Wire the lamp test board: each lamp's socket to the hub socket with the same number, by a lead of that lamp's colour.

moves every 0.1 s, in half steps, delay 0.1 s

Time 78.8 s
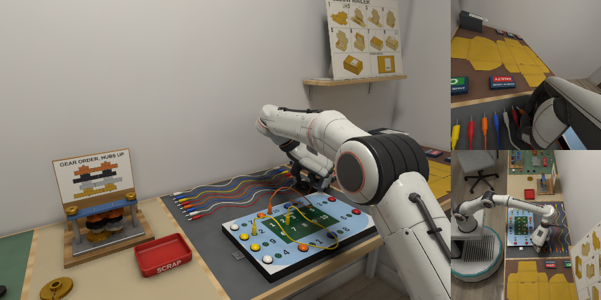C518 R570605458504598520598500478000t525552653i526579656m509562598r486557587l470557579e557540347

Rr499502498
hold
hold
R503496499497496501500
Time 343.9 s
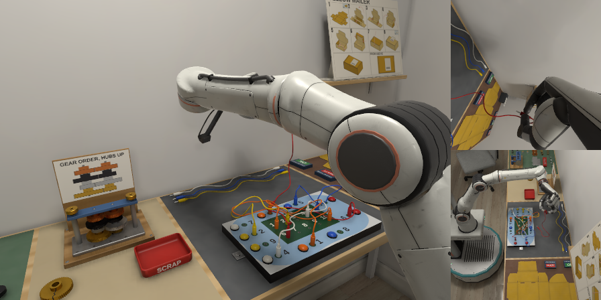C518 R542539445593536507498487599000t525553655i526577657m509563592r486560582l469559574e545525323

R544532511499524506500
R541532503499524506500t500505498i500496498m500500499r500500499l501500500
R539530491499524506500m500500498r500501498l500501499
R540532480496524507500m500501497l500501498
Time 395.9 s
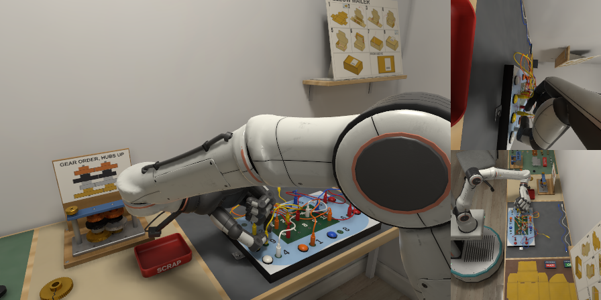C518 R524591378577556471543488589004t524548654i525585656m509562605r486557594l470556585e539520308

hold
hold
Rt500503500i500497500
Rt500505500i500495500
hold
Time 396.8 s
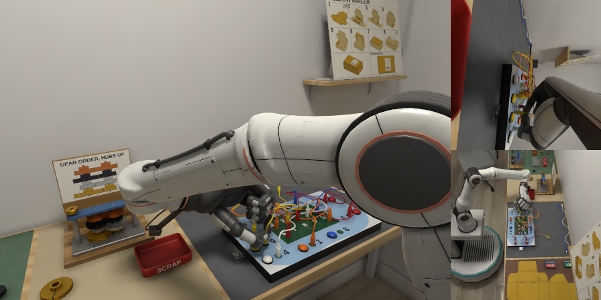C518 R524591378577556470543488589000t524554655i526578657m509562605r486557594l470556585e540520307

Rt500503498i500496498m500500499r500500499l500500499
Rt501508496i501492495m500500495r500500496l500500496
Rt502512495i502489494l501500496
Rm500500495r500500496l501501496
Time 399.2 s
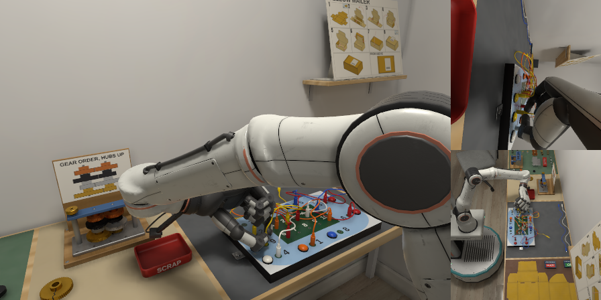C518 R524592378577556470543488589000t524551654i526582657m509563599r486557588l470556579e540520307

R487490507t500498500i500502500r500500503l500500502
R482470509r500500502
R479448510501502503500t500498500i500501500l501500502
R485432508504508509500l501500502
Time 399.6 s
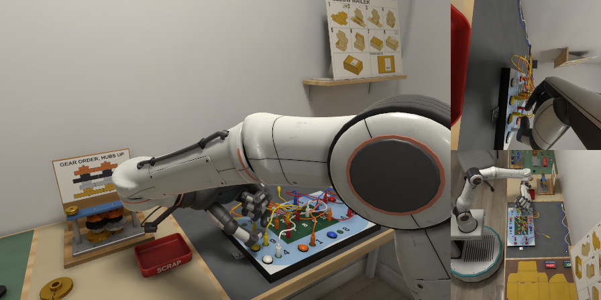C518 R521588379577556470543488589005t524548654i525587657m509562605r486557593l469556582e539521308

R495428504507516517500
R506432510510520521500l500500502
R514446521513522523500
R518466534513524523500
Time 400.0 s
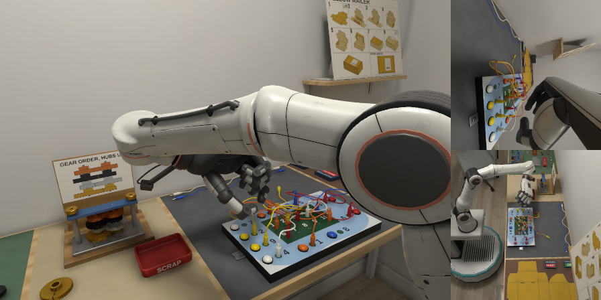C518 R519574381565568466555489583008t524545655i525588657m509562605r486557594l470556584e541520308

R523478543513524523500
R521488547514522521500
R521488547517522520500
R523488548519522519500
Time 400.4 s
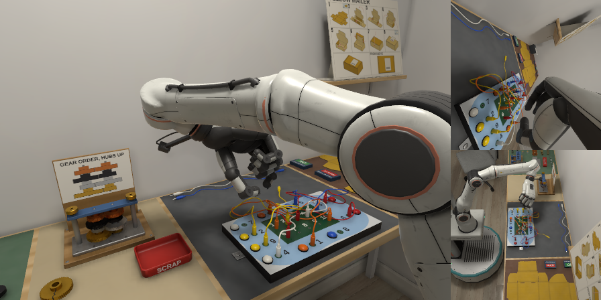C518 R522570391546581464570491570008t524545655i525588657m509562605r486557594l470556585e543520312

R523488548521524520500
R521490547522524518500
R521492547523522516500
R522494545523522516500
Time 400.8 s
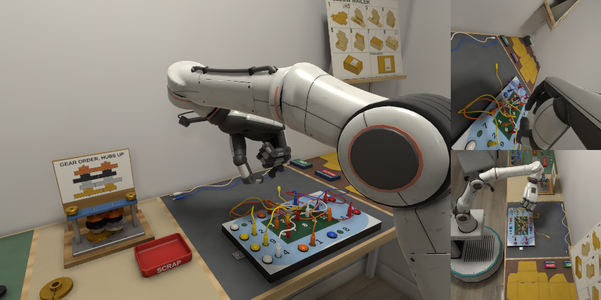C518 R525569402528592471583492555008t524545655i525588657m509562605r486557594l470556585e545521317

R520498544523522516500
R519502546524524515500
R519506546525524513500
R519510546526524511500
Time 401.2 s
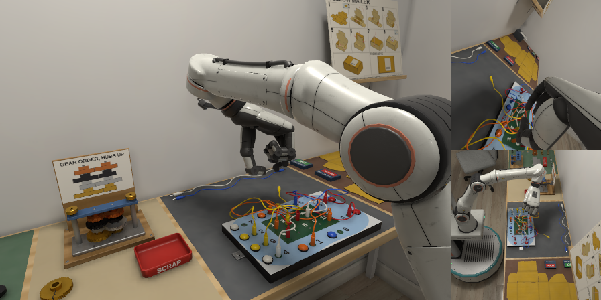C518 R529570413513598483592494538008t524545655i525588657m509562605r486557594l470556585e547522320

R520512544527524509500
R519516546527522509500
R517518545527522509500
R519522546528524508500
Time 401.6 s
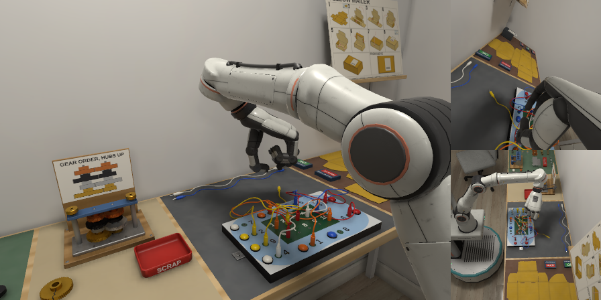C518 R532574424504600501598495520008t524545655i525588657m509562605r486557594l470556585e549523323

R519524546527526505500
R519526546528526503500
R517528545529524501500
R515530544529524501500
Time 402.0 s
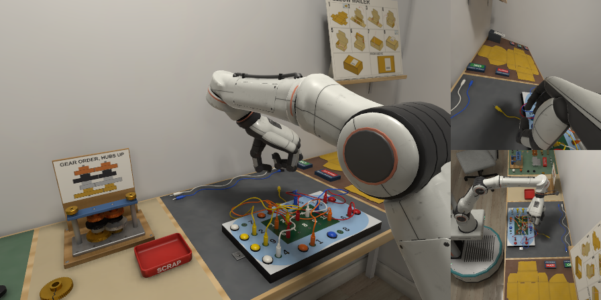C518 R536579436503598521600497500008t524545655i525588657m509562605r486557594l470556585e549525326

R515530544529524501500
R515530541530526500500
R512534533528526499500
R507540522527524496500
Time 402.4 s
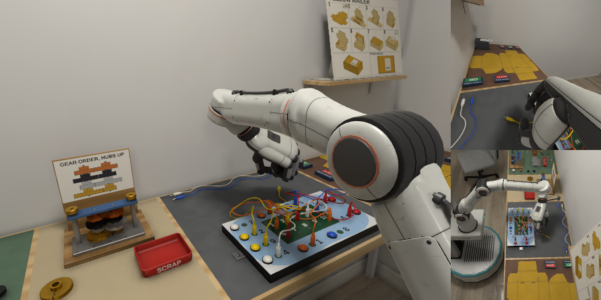C518 R539586446509591540598499480008t524545655i525588657m509562605r486557594l470556585e548528331

R503542508525522495500
R500534500518516496500
R501522498511510497500
hold
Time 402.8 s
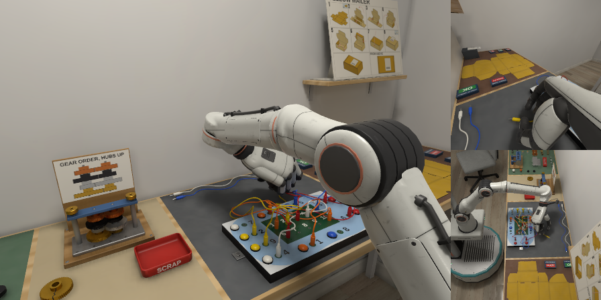C518 R540594449519583552594500466008t524545655i525588657m509562605r486557594l470556585e545531333

R501502498502502501500
hold
hold
hold
R507502508
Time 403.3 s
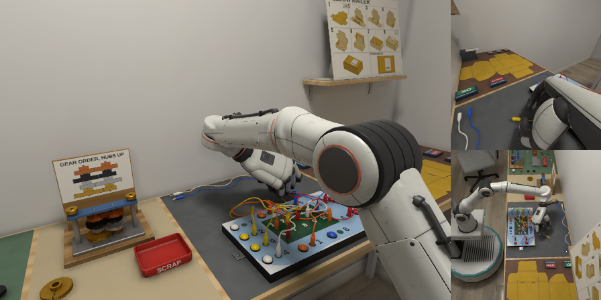C518 R540595449520583553594500465008t524545655i525588657m509562605r486557594l470556585e545532334

R510506519
R513514527
R513522527
R511532517
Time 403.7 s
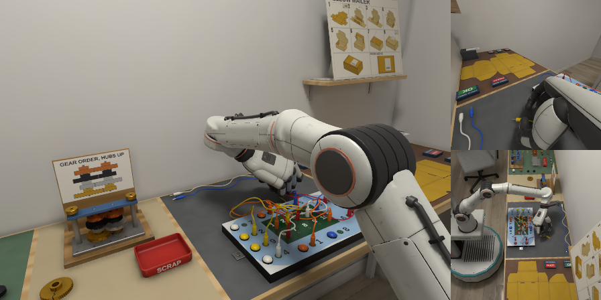C518 R542597453520583552593500464008t524545655i525588657m509562605r486557594l470556585e544534337

R506534505500500500500
R502528501
R501520498
hold
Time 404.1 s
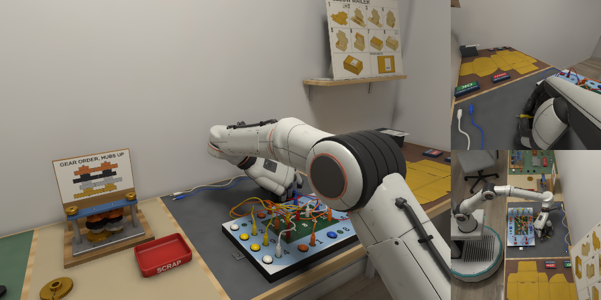C518 R543604456520583552593500464008t524545655i525588657m509562605r486557594l470556585e544537339

hold
R501504498
Rt499505500i500496500
hold
Ri500496500
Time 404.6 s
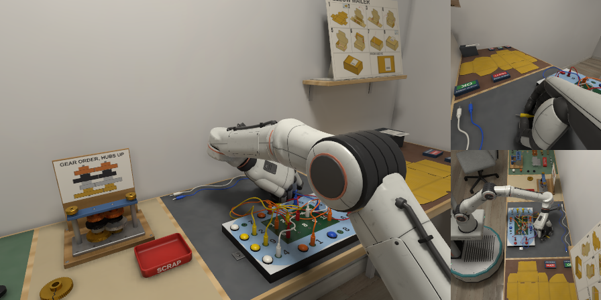C518 R543605456520583552594500465007t525546654i525587656m509562605r486557594l470556585e544537339

Rt499503500i500496500
Ri500496500
Rt499503500i500496500
Rt499503500i500496500
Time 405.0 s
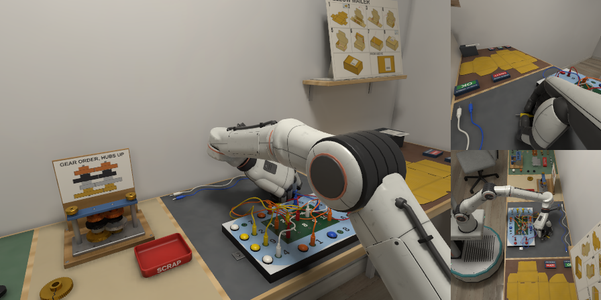C518 R543605456520583552594500465000t525550654i526582656m509562605r486557594l470556585e544537339

Rt499503500i500496500
Rt499503500i500496500
Rt499499500i500499500
Rt500501499i501498499r500500499l501500499
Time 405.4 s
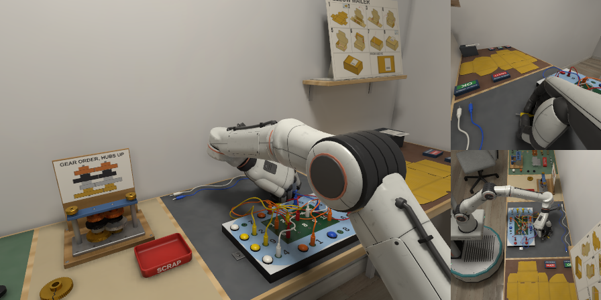C518 R543605456520583552594500465000t525553654i526579657m509562605r486557594l470556585e544537339

Rt500504498i501496498m500500496r500500496l501500497
Rt500506498i501494498l501500496
Rm500500495r500500496
Rm500500495r500500496l501501496
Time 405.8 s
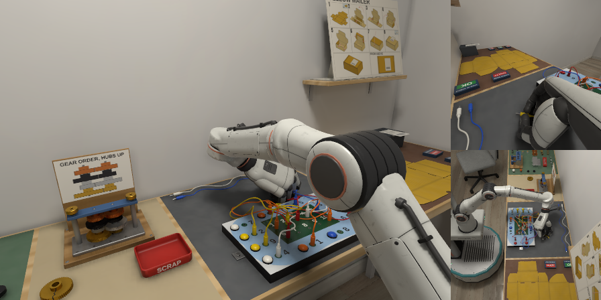C518 R543605456520583552594500465000t525553654i527577656m509562602r486557590l470556581e544537339

Rt500506498r500500496
Rm500500496r500501496l501501497
Rm500500496r500501496l500501497
hold
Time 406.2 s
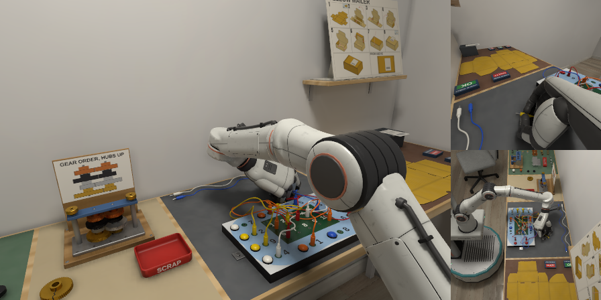C518 R543605456520583552594500465000t525553654i527577656m509562596r486557586l471557577e544537339

Rm500500496r499501496l500501497
Rm500500496l500501497
R501500498497498501500
R501494498495494502500m500502498r500502498l500501498
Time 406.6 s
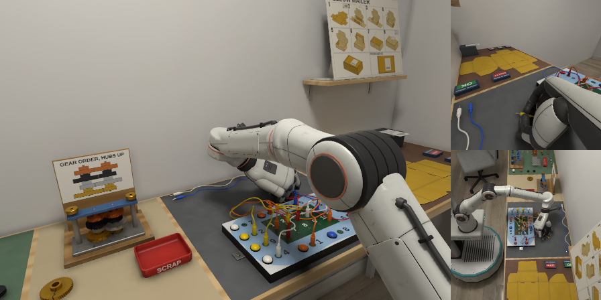C518 R543605456520583552594500465000t525553654i527577656m509562591r486558581l470559574e544537339

R504484497490488502500
R505472496485480503500m500502499
R505464491479476505500t499503499i500497499r499502500
R507460481478474504500t500504498m500500501r499501500l500499501
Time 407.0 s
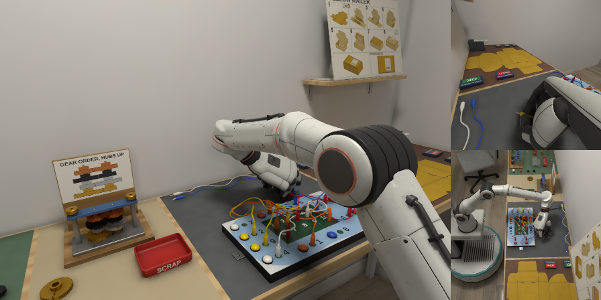C518 R543601455512588546597499476000t525553654i526577657m509564589r486560580l469560572e546534337

R511460474478474504500t500503499m500499502r500500501l501499502
R513460466477474501500m500499503r500499502
R512460463476472499500t501504499i501496498
R509460464478474500500t501505498m500500501
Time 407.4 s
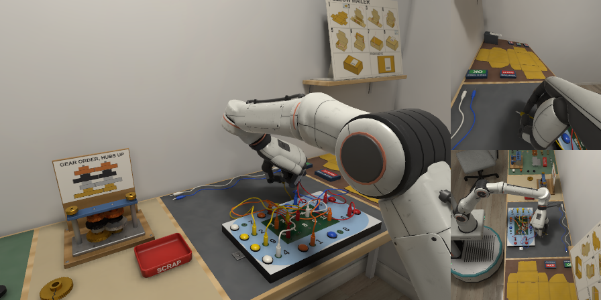C518 R545593448503595531600499496000t524553655i526577657m509563592r486560582l469558574e551528332

R511460465477474497500i501495498m500500499r500501499l500500499
R512462463477474497500t500506497i501494497m500501498r500501498l500501499
R512464463478474495500
R509464464476474494500m500501498r500501498l500501499
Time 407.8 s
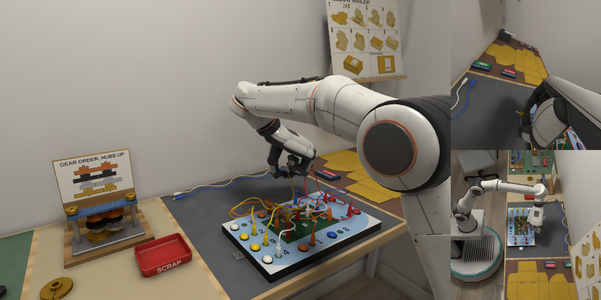C518 R547585439499599514599498517000t525554655i526577657m509564591r486561581l469559573e555523326

R509468464477474493500t501507497m500500499
R509470464478474491500
R511472465478474491500
R509476464479474489500
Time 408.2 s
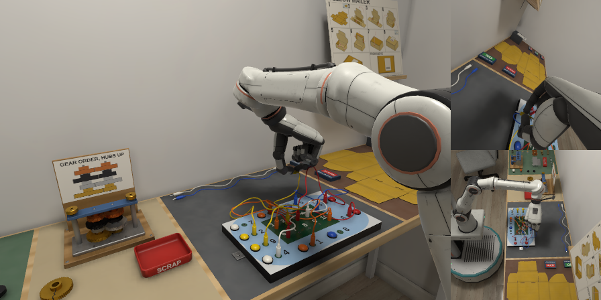C518 R549578431504600496593497537000t525554655i526577657m509564589r486561580l469560572e557520321

R509480464480474487500
R508482463480474487500
R509486464480474487500
R510488463481474485500
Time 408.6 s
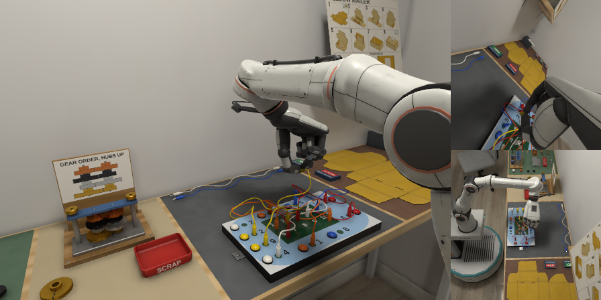C518 R551574423515597482583497555000t525554655i526577657m509564589r486561580l469560572e558518317

R508490463483474485500
R508492463484474483500
R509498462484476483500
R508500463484476483500t500506497
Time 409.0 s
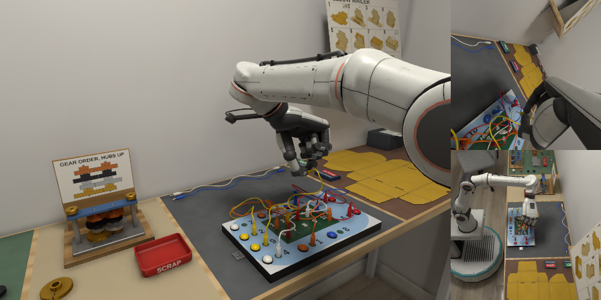C518 R554572414531591475570496571000t525554655i526577657m509564589r486561580l469560572e559516312

R508500463485474481500t500504498i500496498
R508502463486474479500m500499502r499499502l501499502
R509502462488474480500t501503498i501497498m500499503
R507504461488474480500m500499504r500499503l501498503
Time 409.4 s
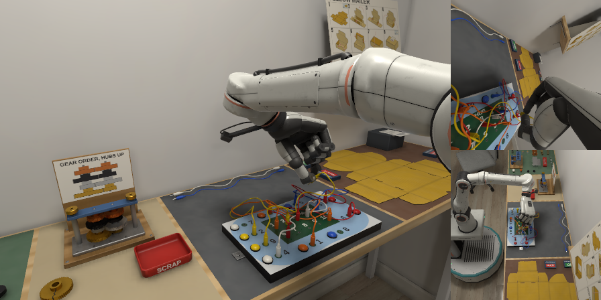C518 R556573406549583473554495584000t524554655i526577657m509563590r486560581l469559573e561513305

R508506463490476479500r500499502
R506514467491476478500t500503499m500500502r500499502l501499502
R505528473490476479500
R503544481492478480500
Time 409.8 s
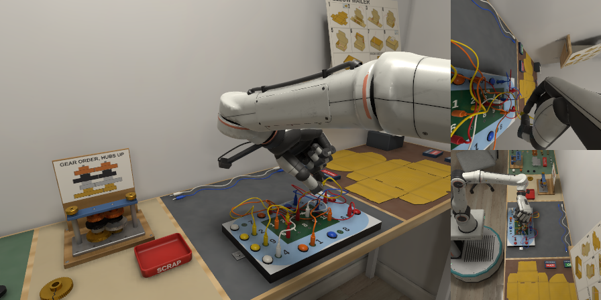C518 R558574399567571478536495593000t525553655i527577657m509563594r486559584l469557576e563511297

R501554489495482484500
R500552496497484487500
R501542498498488490500m500500501
R501528498500492496500t500504499
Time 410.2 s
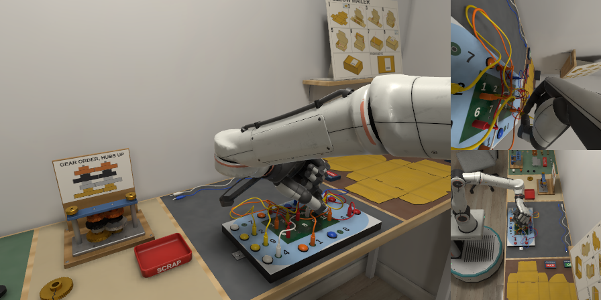C518 R559585398578561486522495597000t525553655i527577657m509563594r486559584l469557576e564511295

R501516498501496498500t500503499
R501504498500498500500
hold
hold
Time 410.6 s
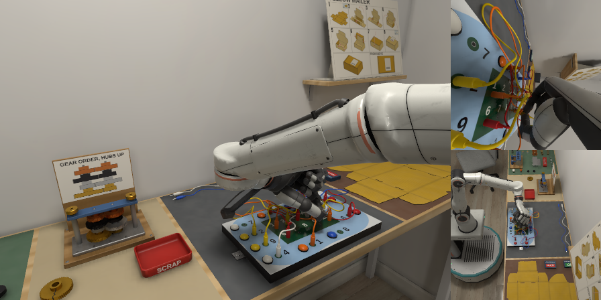C518 R559588398580560488519494598000t525554655i527578657m509563595r486559584l469557576e563511295

R503500499
hold
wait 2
R495470502492502489500
R487442503488502480500
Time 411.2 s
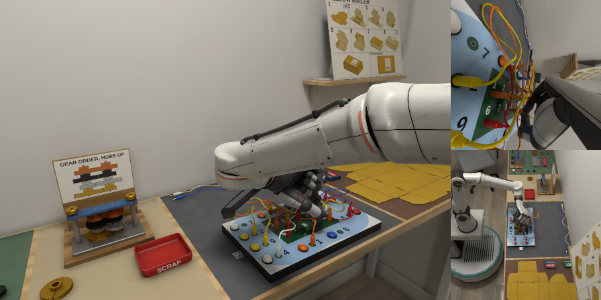C518 R559587398580559487519495598000t525554655i527578657m509563595r486559584l469557576e563511295

R478446504492500485500t500504498i500496498
R473464504497500494500i500495498m500500499r500501499l501501499
R469490504t501505498m500500497r500501497l500501498
R466514505i501495498m500501496
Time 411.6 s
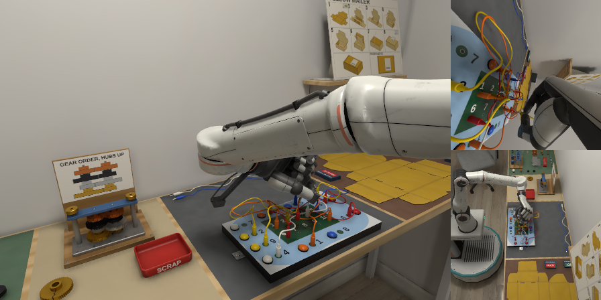C518 R554577399585551485519499598000t524554655i526577657m509563594r486560584l469558576e560512299

R480542503t501504498i501496498l500501498
R497558501t500503498m500500501r499500500l501500500
R518546496t500504498r500500501
R534522491l501499502
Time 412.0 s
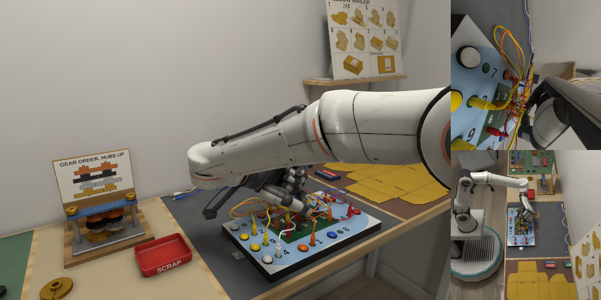C518 R551586399585550484519499598000t525554655i526577657m509563592r485560582l469559574e555514303

R544508489
R541504490m500500501r500500501
R526502493
hold
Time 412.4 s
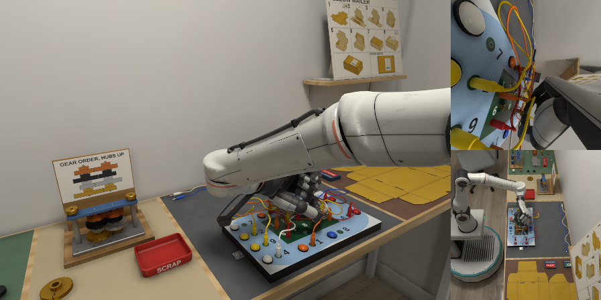C518 R559589397585551484519499598000t524554655i526577657m509563593r486560583l469558576e559512300

hold
Rm500500501
Rr500499501
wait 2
R504500500
R505502498
R505504498
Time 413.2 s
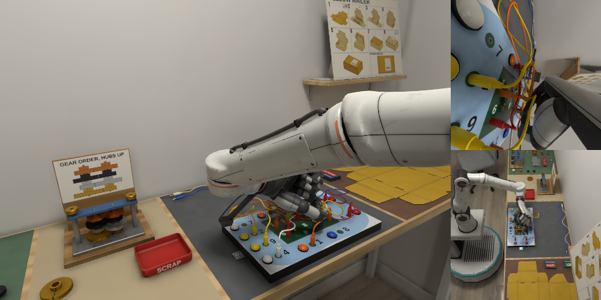C518 R559589398585551484519499598000t524554655i526577657m509563594r486559584l469558576e560512299

R505506498
R503508499
R501508498
R501508498
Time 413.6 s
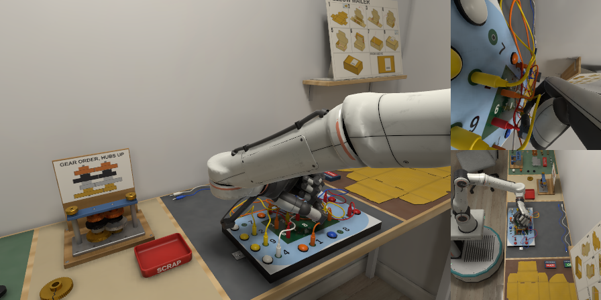C518 R560590397585551484519499598000t524554655i526577657m509563594r486559584l469558576e560512300

R500508500
Ri501495498m500500499r500501499
R497502501501500503500t501505497i501495497m500500498r500501497l500501498
R496500500502500505500t501506497i501494497m500501496
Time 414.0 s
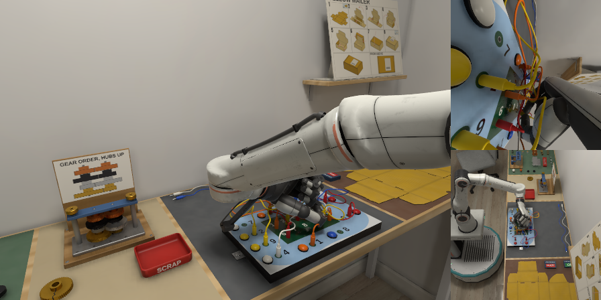C518 R560592397585551484519499598000t524554655i526577657m509563594r486559584l469558576e559513300

R496500500500500504500r499501497l500501498
Rt501507497i501493496r499501498l500501498
R500500500499500502500m500500499r500501498
hold
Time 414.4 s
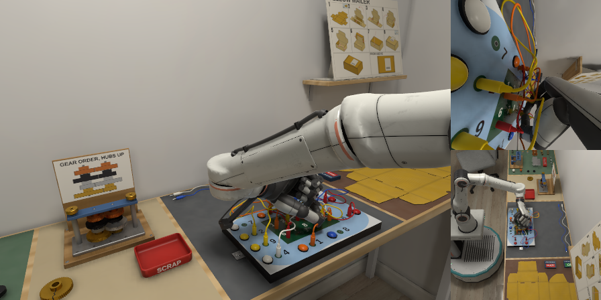C518 R559592398583553484519498598000t524554655i526577657m510564590r485560581l469559573e559512300

hold
hold
R499500497512500499500t501511495i502490494m500500501r499500501l501499501
R500500496521498499500t502516492i503485491
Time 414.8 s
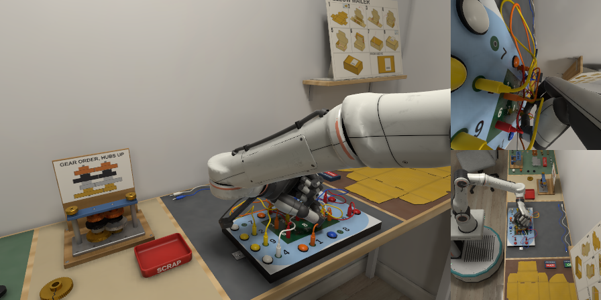C518 R559592398583554485520497598000t524554655i526577657m510564590r486561580l469560572e560512300

R500504496516498499500i503484491m499500500r499500500l501500500
R501508498t503516492r500501499
R501510498t503516492m500500499
R499512497
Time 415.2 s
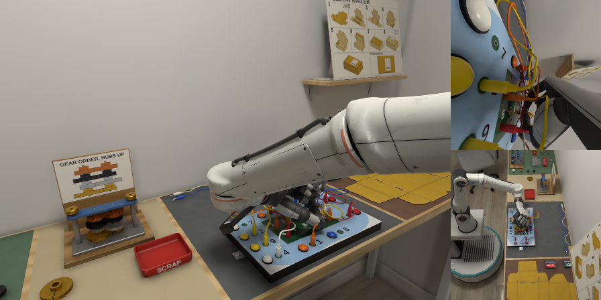C518 R559593398583555491519487597000t524555655i532577658m509564590r485561580l469559573e560512298

R497512496
R497512496
hold
hold
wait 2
